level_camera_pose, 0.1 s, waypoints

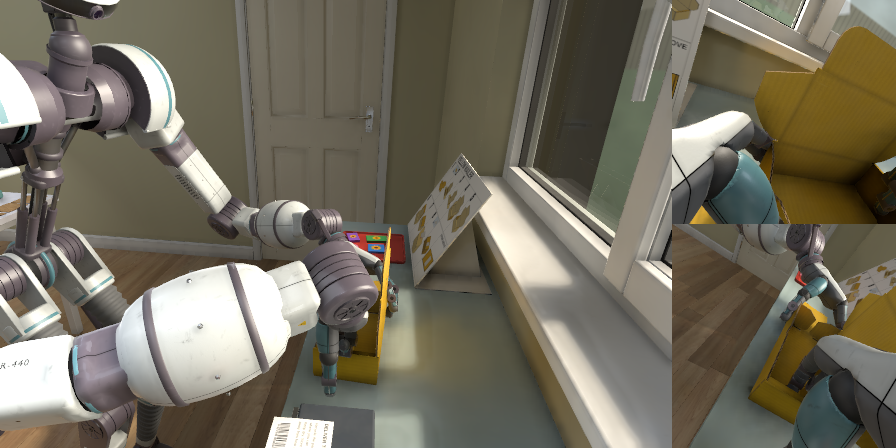R 8 499 546, -1 100 -8, 22 8 97, 47, tips 22 12 153, 21 104 154, 9 53 95. L 61 511 755, -9 56 -82, -99 1 12, 119, tips 23 12 152, 29 -133 152, 7 -123 156. Base. Camera 1346, 1 39 92, 100 -1 0
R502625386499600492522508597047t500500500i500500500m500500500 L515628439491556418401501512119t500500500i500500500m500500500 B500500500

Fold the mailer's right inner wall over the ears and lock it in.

R502617386498600492523509597047m500502505 L515628439490557419401500513105t497484502i500526506m499524499
